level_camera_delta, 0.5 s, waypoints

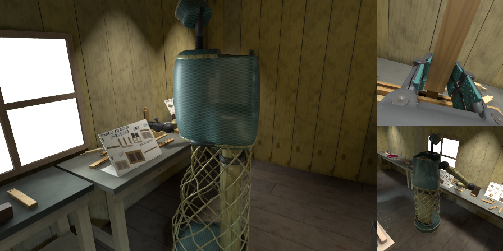R -379 577 1956, -84 0 55, 55 1 84, 40. Base. Camera 738, -1 29 96, 100 4 0

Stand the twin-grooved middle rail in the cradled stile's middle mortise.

R501525499499500499490 B500500500
